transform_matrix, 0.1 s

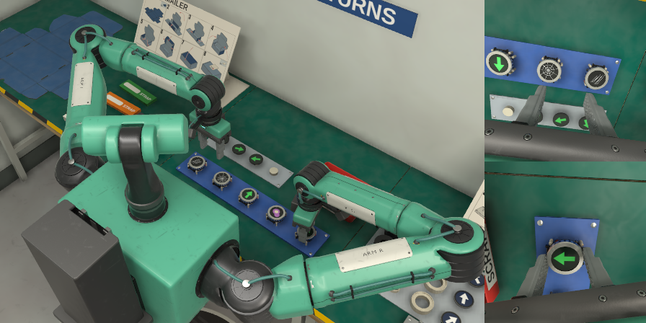R 407 -174 39, 0 0 -100, -98 -20 0, 49. L 415 159 132, 0 1 -100, 4 100 1, 53. Base. Camera -328 -562 1226, 52 42 -74, 62 -78 -2
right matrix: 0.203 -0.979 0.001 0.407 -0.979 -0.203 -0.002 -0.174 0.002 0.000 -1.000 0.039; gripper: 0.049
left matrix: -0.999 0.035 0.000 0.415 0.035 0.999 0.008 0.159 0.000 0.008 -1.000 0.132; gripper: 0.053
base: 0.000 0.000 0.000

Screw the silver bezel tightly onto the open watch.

right matrix: 0.203 -0.979 0.000 0.407 -0.979 -0.203 -0.002 -0.174 0.001 0.001 -1.000 0.039; gripper: 0.059
